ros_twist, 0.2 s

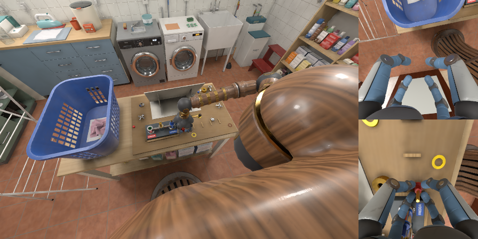R 444 -251 847, 0 0 -100, -50 87 0, 28, tips 0 -24 179, 24 0 179, 0 24 179, -24 0 179. L 385 479 1306, 0 0 -100, 34 -94 0, 60, tips 0 40 178, 40 0 178, 0 -40 179, -40 0 178. Base. Head -28 58. Camera 95 -31 1646, 46 -25 -85, -47 -88 0

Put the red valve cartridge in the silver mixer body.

right_twist: {linear: {x: 0.000, y: 0.000, z: 0.000}, angular: {x: 0.00, y: 0.00, z: 0.00}}
right_gripper: {position: 0.021}
right_thumb: {thumb_x: 0.000, thumb_y: 0.026, thumb_z: 0.000}
right_index: {index_x: -0.022, index_y: 0.000, index_z: 0.000}
right_middle: {middle_x: 0.000, middle_y: -0.024, middle_z: 0.000}
right_ring: {ring_x: 0.020, ring_y: 0.000, ring_z: 0.000}
left_twist: {linear: {x: 0.000, y: 0.000, z: 0.000}, angular: {x: 0.00, y: 0.00, z: 0.00}}
left_gripper: {position: 0.060}
left_thumb: {thumb_x: 0.000, thumb_y: 0.000, thumb_z: 0.000}
left_index: {index_x: 0.000, index_y: 0.000, index_z: 0.000}
left_middle: {middle_x: 0.000, middle_y: 0.000, middle_z: 0.000}
left_ring: {ring_x: 0.000, ring_y: 0.000, ring_z: 0.000}
cmd_vel: {linear: {x: 0.000, y: 0.000}, angular: {z: 0.00}}
head: {pan: 0.00, tilt: 0.00}
